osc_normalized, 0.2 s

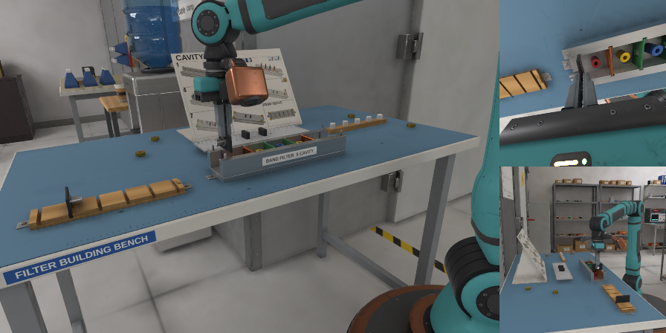R 318 509 106, 0 -1 -100, 33 -94 1, 4. Camera -412 554 295, 93 -13 -36, -15 -99 -4

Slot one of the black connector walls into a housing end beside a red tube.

[-0.003, 0.001, -0.006, 0.000, 0.000, 0.000, 1.00]
